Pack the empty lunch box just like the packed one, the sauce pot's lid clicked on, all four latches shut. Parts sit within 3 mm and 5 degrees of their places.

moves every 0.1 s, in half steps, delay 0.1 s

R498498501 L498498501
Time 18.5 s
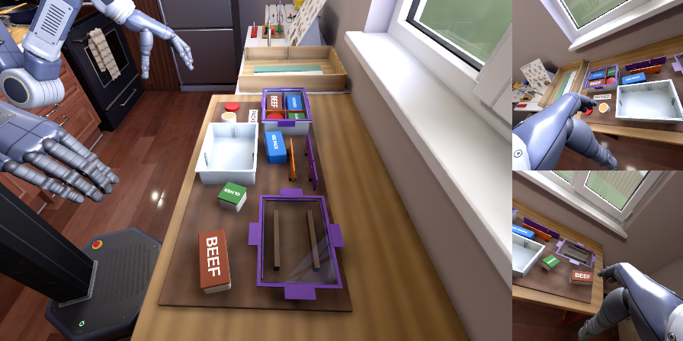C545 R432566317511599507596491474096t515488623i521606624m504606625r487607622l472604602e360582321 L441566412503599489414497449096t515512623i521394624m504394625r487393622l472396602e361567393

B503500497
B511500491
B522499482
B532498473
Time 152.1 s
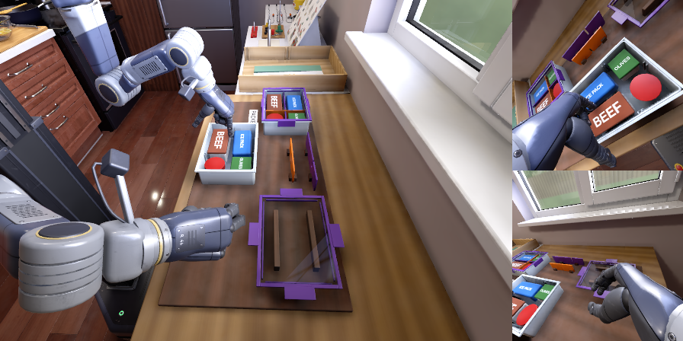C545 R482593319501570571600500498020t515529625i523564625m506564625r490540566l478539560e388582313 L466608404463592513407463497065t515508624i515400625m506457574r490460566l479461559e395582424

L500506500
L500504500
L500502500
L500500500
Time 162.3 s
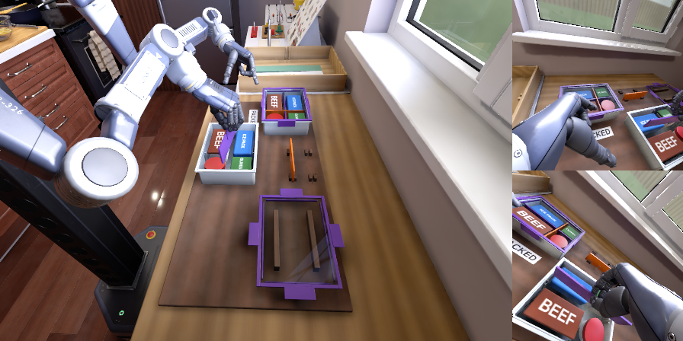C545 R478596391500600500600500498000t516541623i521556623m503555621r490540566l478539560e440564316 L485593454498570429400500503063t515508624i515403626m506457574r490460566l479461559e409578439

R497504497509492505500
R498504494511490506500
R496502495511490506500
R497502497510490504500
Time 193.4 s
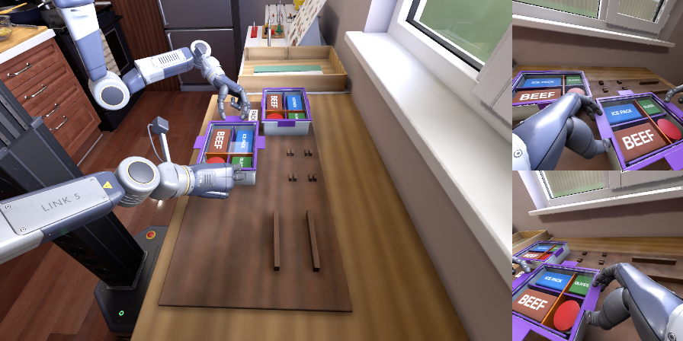C545 R478609360501571570600500498044t516514625i524574626m506573625r490543556l478541551e417548258 L479609424500570429400501502043t516483625i525424625m506427625r490457556l478458551e390582419

hold
Rl500501500 Lt501489499
Rt500506499i499497499m500498499 L498500501t501495499i499503499m500502499
Rt500499500i500501500m500501500l500499500 Lt500501500i500499500m500499500
Rt500498500i500502500m500502500l500499500 Lt500502500i500498500m500498500
Rt500497500i500503500m500503500 Lt500503500i500497500m500497500
Rt500496500i500505500m500504500 Lt500504500i500496500m500496500
Rt500492500i500512500m501511500r500498502l501500501 Lt500508500i499490500m500489500r500502502l500501501
Rt500496500i499514500m501513500r500499504l501499503 Li499488500m501487500r500501504l501503503
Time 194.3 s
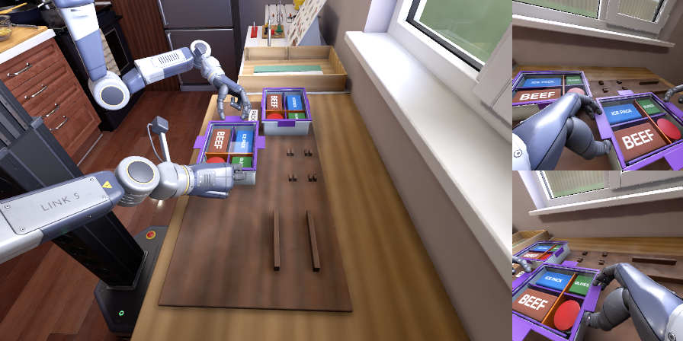C545 R478608360501571570600500498053t516510625i525578625m505577626r490543556l478541551e417548258 L479609424499570429400501502051t515488625i525421625m505423625r490457556l478458551e390582419

Ri499508500r500497505l501498506 Lt500504500i498489500r500503505l501502505
Rt499501500i499501500m500503500r500499506 Li499498500m501497500r500501506
Ri500498500m500499500r500500504 Li500503500m500501500r500500504l500500502
R496492506502502499500m500498500r500501503l500500502 L498490494m500502500r500500504l500500502
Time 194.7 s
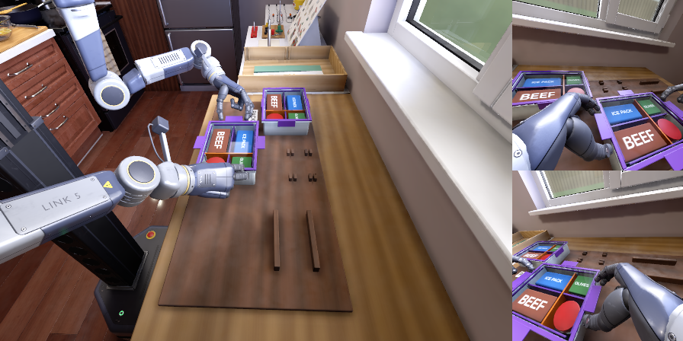C545 R478608360501571570600500498066t515507625i524587626m506588626r490540562l478539557e417548258 L479609424499570429400501502067t515493625i523410625m506412625r490460562l479461556e390582419

R496480512501504497500r500500502 L496478484501498497500r500500502
R496478527500506494500r500500502l501500502 L496478469500494496500r500500502l500500502
R494484545500510489500 L496484452501490491500l500500502
R495496541500510489500r500500501 L495496457499492492500r500500501
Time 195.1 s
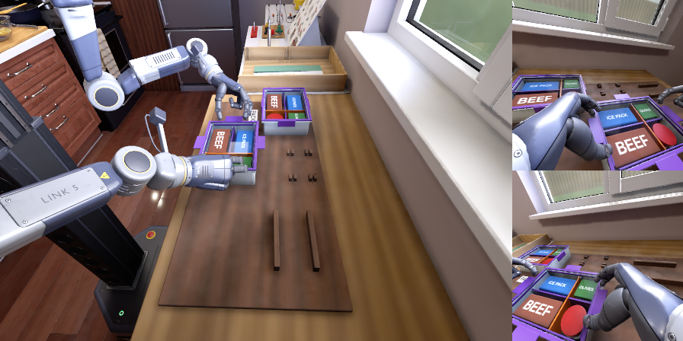C545 R478605365506571571600496495065t515507625i524587625m506587626r490541565l479539559e416551260 L479605419503571430400503499064t515493625i524413625m506413625r490459565l478461558e388582417

R498510522500506494500l500500501 L495510476500496494500
R499518509 L498518490
R499518503 L499518496
R498516501m500499500 L497516499
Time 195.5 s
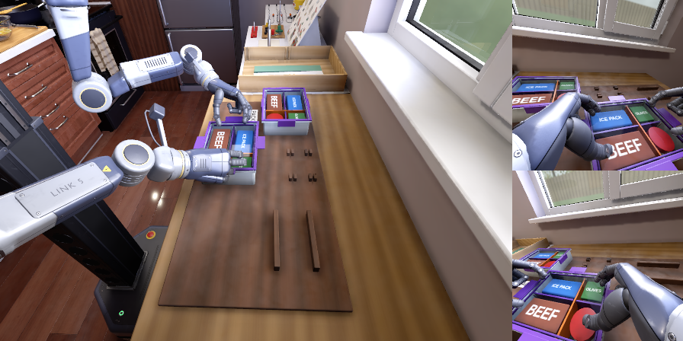C545 R477606369512570570599492491065t516507625i524587625m507587625r490540566l479539560e411560266 L479607414509571430400508495064t516493625i524413625m507414625r490460566l478461559e381581413

Rt498505500i500497500m499497500r500500499l500500499 Lt498500500
R498498501t498510500i500495500m499495500r500500497l501500497e507496497 L497500499
R500480500t498512499i500494500m499493499e516486491 L497482499t496500499
R494474485499494503500t499508499i500497500m499496499r500500497l501501497e520462470 L493476516500508504500m499500501
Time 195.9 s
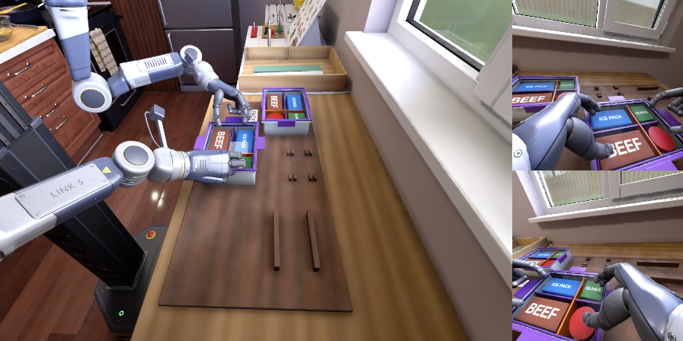C545 R477606369512570570599492491055t516513625i524583625m506584625r490540564l479539558e411560266 L478606414508571430400508496064t516493625i524413625m506413625r490460566l478461559e381581413

R481484458500482504500t499492500i500504500m500504500r500500502l500500502e521428446 L485484543499518507500t499500500
R473500444499474509500r500500502l500500502e519414441 L477498561499526509500t501500500
R472512440500472511500e517416450 L476512564502528510500
R478526457500480506500r500500502l500500501e509450473 L482524546501520508500
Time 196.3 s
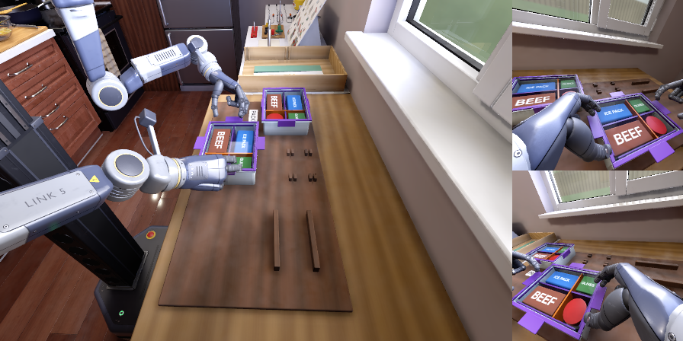C545 R473604360499571571600497505061t515509625i524585626m506586625r490540564l479539558e415547257 L475605423494571430401502510064t515493624i524413625m506413626r490460566l478461559e389582418

R491538482499492503500l500500501e495498498 L491536521
R497542497e489526511 L495542504
R497538499e488530513 L497538499m500500499
R497526503 L498526494502500499500
